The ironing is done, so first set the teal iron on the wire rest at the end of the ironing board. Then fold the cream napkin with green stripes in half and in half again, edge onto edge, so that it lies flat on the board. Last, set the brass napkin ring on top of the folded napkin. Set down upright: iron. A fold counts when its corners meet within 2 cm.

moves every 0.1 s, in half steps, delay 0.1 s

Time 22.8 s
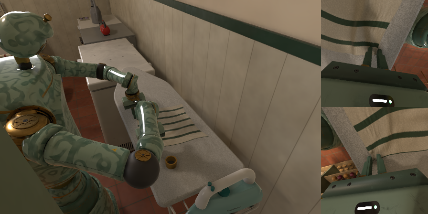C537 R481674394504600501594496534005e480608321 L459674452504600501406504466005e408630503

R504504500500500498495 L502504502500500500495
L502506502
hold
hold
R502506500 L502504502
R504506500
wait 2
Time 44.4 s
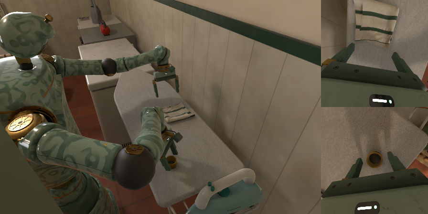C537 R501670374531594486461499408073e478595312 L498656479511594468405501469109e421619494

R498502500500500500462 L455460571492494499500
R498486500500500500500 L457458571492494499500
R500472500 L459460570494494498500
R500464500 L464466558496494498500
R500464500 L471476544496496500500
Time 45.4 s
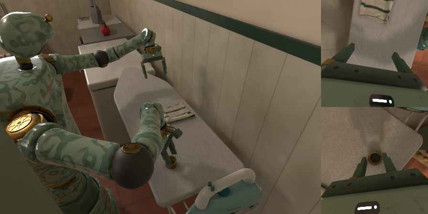C537 R501664373532594487461500408045e477592311 L484642503516591461408500462109e408615511

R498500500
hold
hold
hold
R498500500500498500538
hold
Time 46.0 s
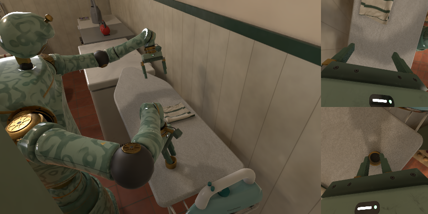C537 R501664374532594487461500408030e477592311 L484642503516591461408500462109e408615511

R500500500500500500500
R500498500
R498502500
R498510500
R498520500
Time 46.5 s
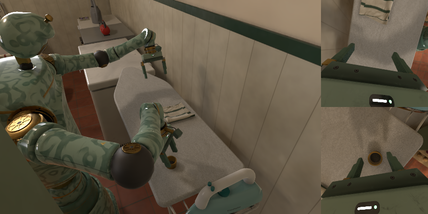C537 R501665374532594487462500408068e477592311 L484642503516591461407500462109e408615511

R498526500
R498528500
R496526500
R498518500
hold
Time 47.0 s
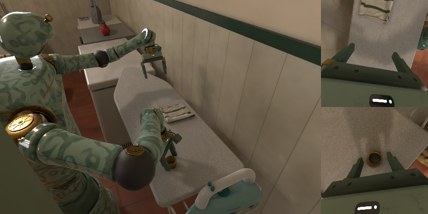C537 R500671374532594487462500408068e478595312 L484642503516591461407500462109e408615511

hold
R498498500500500500460
R498498500500500500460
R500498500500498500460
R500498500500498500490
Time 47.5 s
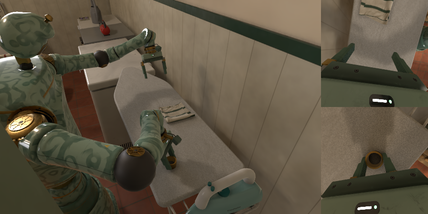C537 R500672374532594487462500408043e478596312 L484642503516591461408500462109e408615511

R498498500500500500490
R498486500500502500490
R500472500
R500464500
R498464500
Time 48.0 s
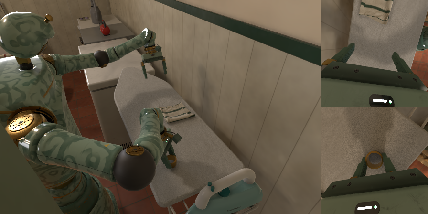C537 R500670374532594487462500408043e478594312 L484642503516591461408500462109e408615511

R498476500
hold
hold
R501490514
R502478530
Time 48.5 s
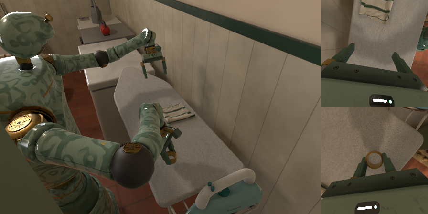C537 R500665374532594487462500408043e477592312 L484642503516591461407500462109e408615511

R506466557
R509462579502498500500
R510470599502488500500
R511482607500480500500
R511490611500476498500
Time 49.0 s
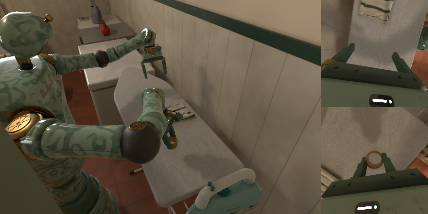C537 R502658390532594488465500406043e481587326 L484642503516591461408500462109e408615511

R511496613502474498500
R513500613502474500500
R513500613502474500500
R513500615502474498500
R511500615502474498500
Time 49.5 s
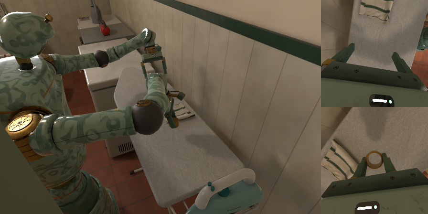C537 R506657420533594494486499401043e482590351 L484642503516591461408500462109e408615511

R511500613502474498500
R513502611502474498500
R512510601502476498500
R510520587502480498500
R506538563502488498500
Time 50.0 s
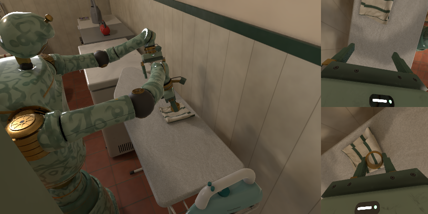C537 R509657449534594502508499400043e475597377 L484642503516591461408500462109e408615511

R505550540 L498498500
R505548522
R503538512
R502530504
R500522500500500500500
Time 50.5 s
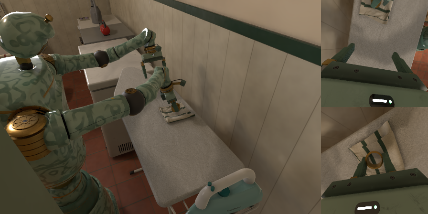C537 R510668460534594505513500401043e466606389 L484642504516591461407500462109e408615511

R500512498
R500504498500500500515
hold
hold
hold
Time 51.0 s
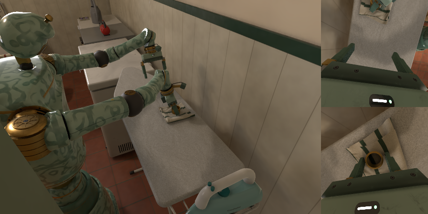C537 R510671460534594505514500401058e465608390 L484642504516591461408500462109e408615511

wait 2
R498484500
R498468500
R498444496
R497428490500500500504
R492422471e535446456
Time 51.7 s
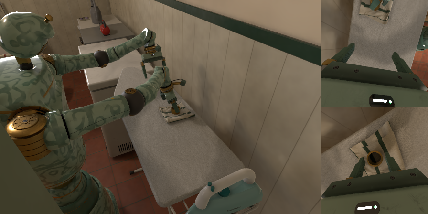C537 R510665459534594505513500401058e467605389 L484642504516591461407500462109e408615511

R483424451500500500504
R476432432
R475440424500500502504
R475448424
R476454430
